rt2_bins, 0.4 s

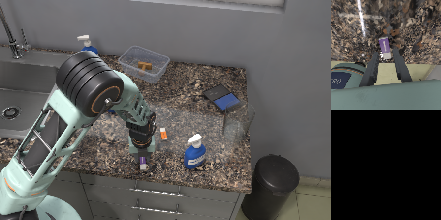R 379 -269 23, 0 0 -100, 23 -97 0, 30. Camera -277 -407 1049, 66 6 -75, 12 -99 2

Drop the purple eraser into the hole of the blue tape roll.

0 127 128 119 128 128 128 161
